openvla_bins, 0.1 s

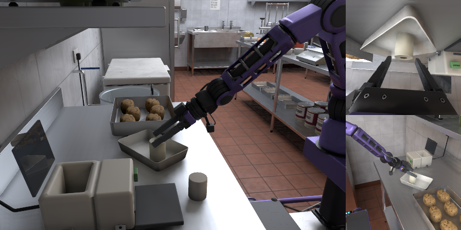R -51 72 880, -79 58 21, 1 36 -93, 67. Camera 459, 0 -93 -36

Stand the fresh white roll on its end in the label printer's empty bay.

130 121 123 128 128 128 215
